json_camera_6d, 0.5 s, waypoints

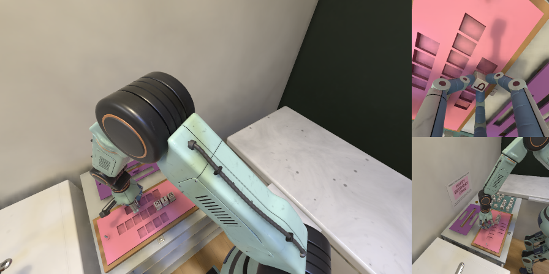R -287 264 684, -2 68 74, -57 -61 55, 24, tips 0 -20 145, 18 9 146, -17 10 146. Base. Camera 1544, 0 -68 -73
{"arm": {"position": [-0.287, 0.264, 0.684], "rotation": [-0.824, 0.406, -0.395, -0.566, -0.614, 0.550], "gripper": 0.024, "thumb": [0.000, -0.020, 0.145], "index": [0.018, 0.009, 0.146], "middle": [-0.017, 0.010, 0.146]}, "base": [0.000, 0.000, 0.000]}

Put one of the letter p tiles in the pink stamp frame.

{"arm": {"position": [-0.287, 0.264, 0.683], "rotation": [-0.824, 0.406, -0.395, -0.566, -0.614, 0.550], "gripper": 0.034, "thumb": [0.000, -0.025, 0.147], "index": [0.022, 0.013, 0.146], "middle": [-0.022, 0.012, 0.146]}, "base": [0.000, 0.000, 0.000]}
